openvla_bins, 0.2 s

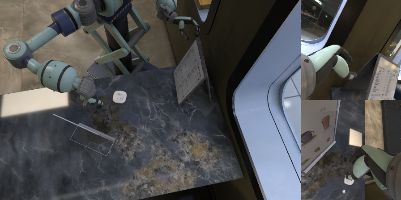R -260 12 1178, 47 36 81, -82 -16 55, 37, tips 15 21 124, 21 73 125, 4 73 125, -12 74 121. L 222 -347 1291, 32 94 -11, -92 33 21, 34, tips 15 -22 124, 21 -71 125, 4 -71 125, -12 -72 122. Camera 1998, 0 -41 -91

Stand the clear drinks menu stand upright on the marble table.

121 126 113 112 114 106 101 128 128 128 128 128 128 128 128 128 128 128 128 128 128 128 128 128 128 90 128 128 128 128 128 128 128 128 128 128 128 128
